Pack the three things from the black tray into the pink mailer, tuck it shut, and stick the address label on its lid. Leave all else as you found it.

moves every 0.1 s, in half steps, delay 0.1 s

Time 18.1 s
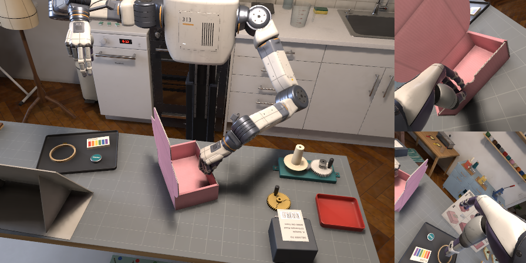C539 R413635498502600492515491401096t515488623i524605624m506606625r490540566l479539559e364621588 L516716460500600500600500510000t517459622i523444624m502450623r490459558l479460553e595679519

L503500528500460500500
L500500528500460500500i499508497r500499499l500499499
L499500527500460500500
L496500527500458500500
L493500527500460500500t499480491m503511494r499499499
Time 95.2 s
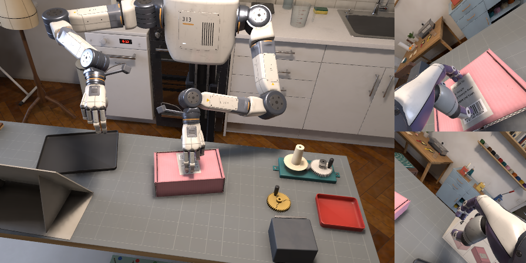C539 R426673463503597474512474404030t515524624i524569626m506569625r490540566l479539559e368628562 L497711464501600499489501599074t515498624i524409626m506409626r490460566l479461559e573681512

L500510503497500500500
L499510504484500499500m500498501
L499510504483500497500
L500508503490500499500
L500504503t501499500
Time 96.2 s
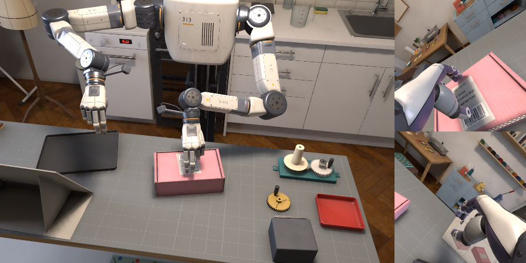C539 R426674463503597475512474404030t515524624i524569626m506569625r490540566l479539559e368628562 L497710462501599489489511599074t515498624i524409626m506409626r490460566l479461559e573681512

L500516497
L500512500
hold
hold
hold
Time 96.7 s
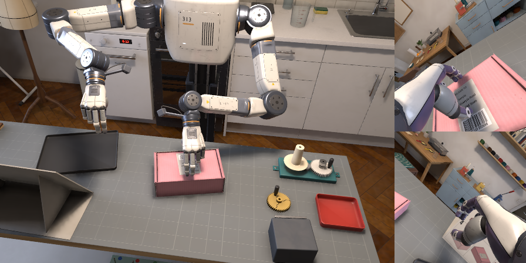C539 R426673463503597474512474404030t515524624i524569626m506569625r490540566l479539559e368628562 L497711460502599486489514598074t515497624i524409626m506409626r490460566l479461559e573681512

R490494507503500500500t500488500i500512500m500512500 L501488499e503490491
R482486516504500501500t500478500i500522500m500522500 L506466500
R478478520506500500500 L521442504497504500500
R478478523506500500500 L541434509500508500500
R478478523507500501500 L558430512500510500500
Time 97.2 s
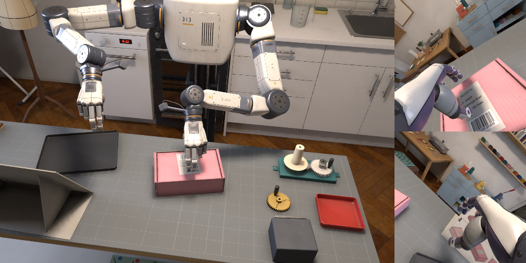C539 R423671466503597477512477403070t515505624i524589626m506589626r490540566l479539559e367626566 L500704460502599485491515598074t515498624i524409626m506409626r490460566l479461559e575679510

R479480522507500501500 L565430510500512500500
R480480520507500501500 L568430510500514500500e571464499
R476482522 L568430510500514500500e572460500
R476480522504500501500 L567428512500512500500e571460505
R479480522506500500500 L561434512501512499500
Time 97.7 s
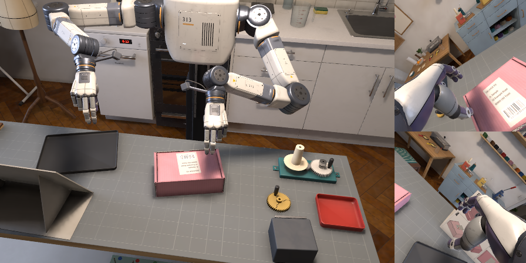C539 R417666472502598482512482402074t515502624i524591626m506591625r490540566l479539559e365624572 L516686463500599485501515599074t515498624i524409626m506409626r490460566l479461559e592671510

R487488513506500500500 L540456508501508499500
R496496504 L517484503
hold
L497502497500500500500
L499502499
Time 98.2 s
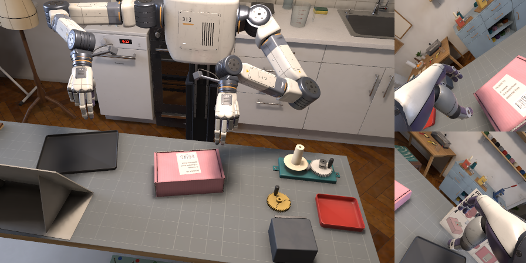C539 R415663474502599485512485402074t515502624i524591626m506591625r490540566l479539559e365624575 L523678464500599486506514599074t515498624i524409626m506409626r490460566l479461559e600666511

hold
hold
hold
hold
hold
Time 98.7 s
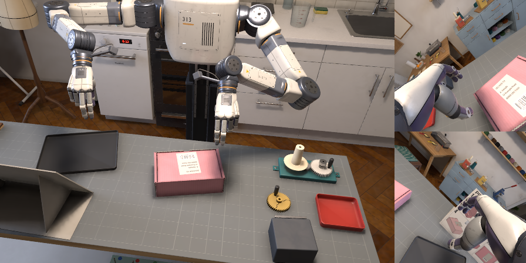C539 R415663474502599485512485402074t515502624i524591626m506591625r490540566l479539559e365624575 L523679464499599485506515599074t515498624i524409626m506409626r490460566l479461559e600667511

hold
R499500501
hold
hold
hold
hold
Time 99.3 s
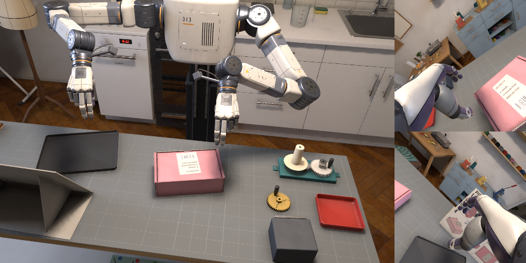C539 R415664475502599485512485402074t515502624i524591626m506591625r490540566l479539559e365624575 L523679464499599485506515599074t515498624i524409626m506409626r490460566l479461559e600667511

hold
hold
hold
hold
hold
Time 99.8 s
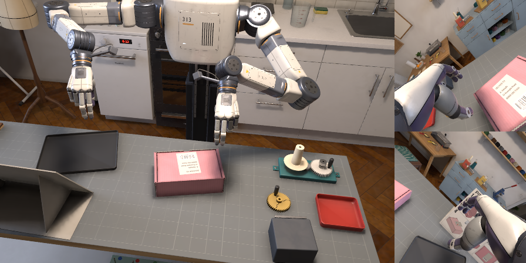C539 R415664475502599485512485402074t515502624i524591626m506591625r490540566l479539559e365624575 L523679464499599485506515599074t515498624i524409626m506409626r490460566l479461559e600667511

done
